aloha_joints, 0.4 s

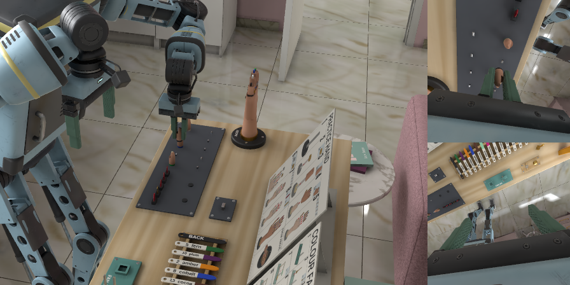R joints 125 59 -78 106 -70 115 -128, 401 -321 430, 0 0 -100, 0 -100 0, 110. L joints 74 53 -84 128 64 -86 -5, 329 213 73, 0 0 -100, -98 -19 0, 16. Torso joints 489. Base. Camera 1004 -1190 1100, -31 77 -56, 92 39 3
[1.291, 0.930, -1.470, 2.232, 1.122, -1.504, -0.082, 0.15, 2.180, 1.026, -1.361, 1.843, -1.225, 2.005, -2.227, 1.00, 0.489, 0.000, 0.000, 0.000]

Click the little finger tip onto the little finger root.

[1.426, 1.012, -1.353, 2.144, 1.336, -1.582, -0.274, 0.00, 2.179, 1.026, -1.362, 1.842, -1.226, 2.005, -2.228, 1.00, 0.489, 0.000, 0.000, 0.000]
